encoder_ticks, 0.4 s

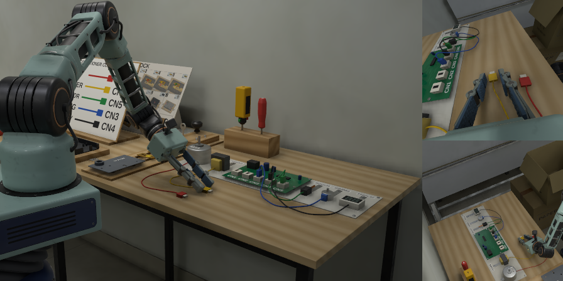R joints -44 62 -7 85 -45 70 -34, 517 124 24, 20 -80 -57, -97 -24 0, 33. Torso joints 343. Base. Camera -273 -865 496, 62 74 -27, 77 -64 1
1552,2754,1967,3015,1532,2844,1659,33,343,0,0,2048

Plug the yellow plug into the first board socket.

1552,2755,1968,3014,1532,2843,1659,0,343,0,0,2048
